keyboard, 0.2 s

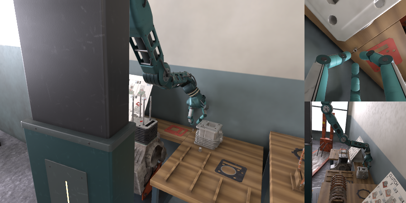R 247 424 962, 4 100 7, -98 3 17, 23, tips 0 -20 152, 17 10 152, -17 10 152. Base. Camera 485, 1 32 95, 100 -4 0

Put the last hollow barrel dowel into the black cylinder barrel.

> d2 f7 w1
